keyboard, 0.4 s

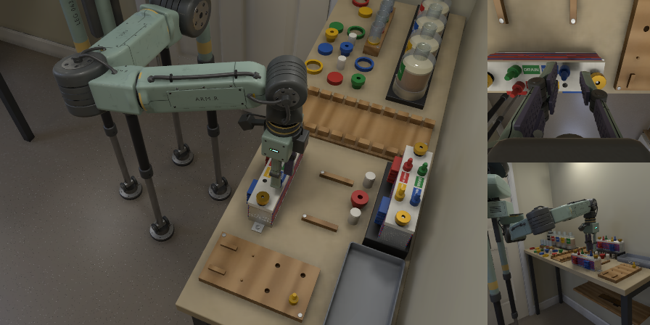R 67 767 579, 1 100 0, -40 0 -92, 30. Base. Camera 889, -1 78 62, 100 1 0

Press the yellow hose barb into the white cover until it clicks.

> d8 r9 s79
